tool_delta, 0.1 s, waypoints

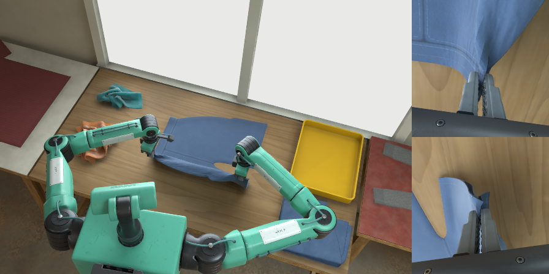R 197 1579 953, -1 100 -1, -33 -1 -94, 4. L -190 1680 1128, -1 100 -1, -34 -1 -94, 6. Base. Camera 1780, 3 81 59, 100 -3 0

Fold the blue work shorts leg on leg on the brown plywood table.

R501455475500501500496 L500483488500501499501 B500500501
